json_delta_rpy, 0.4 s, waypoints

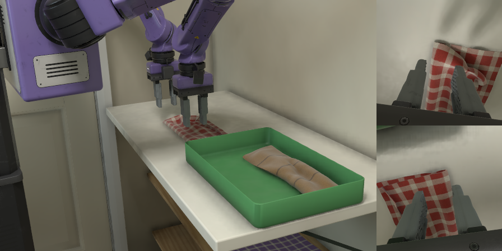R 385 -92 67, 0 -1 -100, -99 14 0, 36. L 403 118 70, 0 0 -100, 99 -14 0, 36. Base. Camera -156 -1108 426, 43 85 -31, 88 -47 -5

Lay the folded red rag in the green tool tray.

{"right": {"position": {"x": -6.8, "y": 13.0, "z": -55.2}, "rotation": {"roll": 0.6, "pitch": -0.1, "yaw": 0.0}}, "left": {"position": {"x": -3.3, "y": -11.5, "z": -58.7}}, "base": {"forward": 0.1, "left": 0.0, "turn_left": 0.0}}
